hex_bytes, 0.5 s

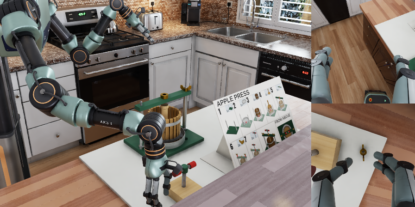R 16 668 777, 11 99 -7, -50 0 -86, 44, tips 0 -31 146, 12 30 147, -12 30 146. L -37 381 1674, 66 74 16, 20 3 -98, 126, tips 0 75 145, 12 -74 147, -12 -74 147. Base. Camera 746, 0 42 91, 100 0 0

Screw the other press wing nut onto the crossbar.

7FF7F18B0800800800B9E80083E8098007BB8018007BF801800800800800800800000800800800800800800800800800800800800
